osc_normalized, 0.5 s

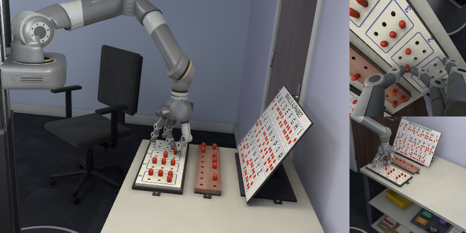R 549 -179 877, 0 0 -100, -44 90 0, 9, tips 0 -18 176, 30 95 177, 0 15 178, -30 103 173. Camera 199 -1419 1426, 25 91 -32, 97 -24 7

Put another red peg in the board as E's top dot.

[0.001, 0.000, -0.065, 0.000, 0.000, 0.000, 1.00, 0.000, -0.033, 0.013, 0.000, 0.000, 0.000, 0.000, 0.055, 0.023, 0.000, -0.017, 0.013]
